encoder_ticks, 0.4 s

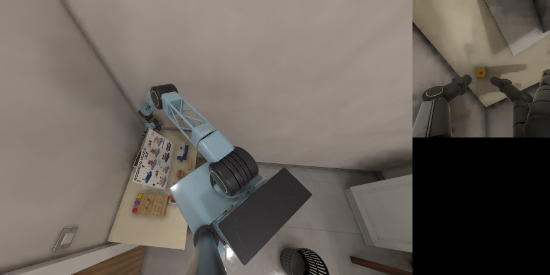R joints -1 87 17 57 -26 40 -81, 858 140 62, -1 1 -100, -24 97 1, 39, tips 0 -32 176, 30 125 157, 0 30 178, -30 125 157. Torso joints 846. Base. Camera -5 165 1181, 41 -29 -86, -58 -82 0
2032,3037,2241,2699,1747,2500,1131,39,0,-32,176,30,125,157,0,30,178,-30,125,157,846,0,0,2048

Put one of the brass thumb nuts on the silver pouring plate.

2030,3049,2240,2690,1744,2492,1131,39,0,-32,176,30,125,157,0,30,178,-30,125,157,846,0,0,2048
